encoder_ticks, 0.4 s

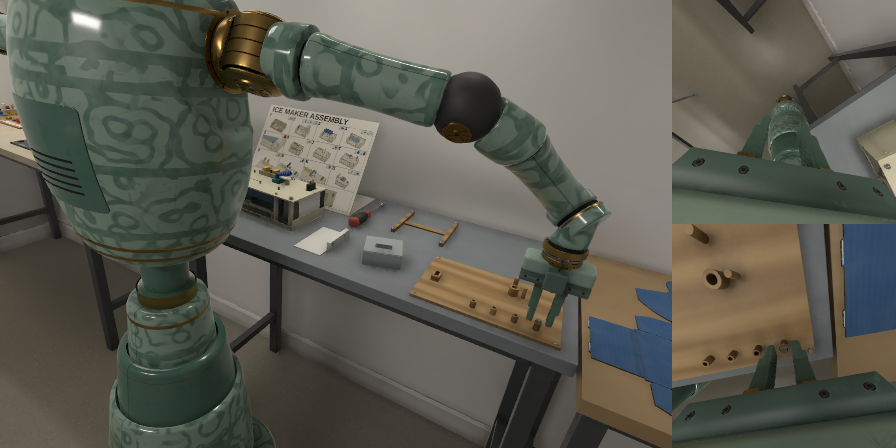R joints 68 82 -112 49 139 -63 -26, 259 -728 900, -1 0 -100, 0 -100 0, 22. L joints 97 98 -111 138 104 -93 107, 254 387 1023, 0 0 -100, 61 -79 0, 38. Torso joints 428. Base. Camera -461 -666 1332, 80 43 -42, 50 -86 7
2817,2980,775,2610,3632,1336,1753,22,3147,3162,781,3622,3230,984,3270,38,428,0,0,2048

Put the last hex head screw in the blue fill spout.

2814,2978,775,2609,3637,1338,1751,11,3147,3161,780,3622,3230,984,3270,38,428,0,0,2048
